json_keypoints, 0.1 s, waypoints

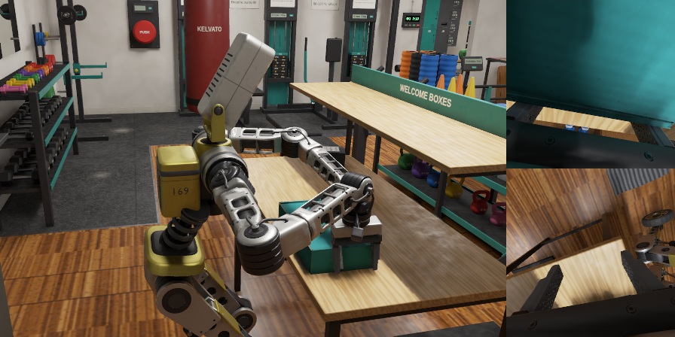R 318 -402 153, 9 0 -100, -98 18 -9, 80. L 425 -214 43, 3 -32 -95, 100 0 3, 100. Base. Camera -178 -1321 750, 23 91 -33, 97 -24 2
{"right": {"points": [307.1, -401.8, 272.4, 367.3, -411.1, 157.4, 269.0, -393.1, 148.3]}, "left": {"points": [421.4, -175.4, 156.7, 484.8, -214.2, 45.2, 365.3, -214.0, 41.2]}, "base": [0.0, 0.0, 0.000]}

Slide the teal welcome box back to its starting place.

{"right": {"points": [306.2, -401.9, 272.4, 366.4, -411.3, 157.4, 268.1, -393.3, 148.3]}, "left": {"points": [421.6, -141.1, 156.8, 485.1, -179.5, 45.1, 365.6, -179.9, 41.4]}, "base": [0.3, 0.0, 0.000]}
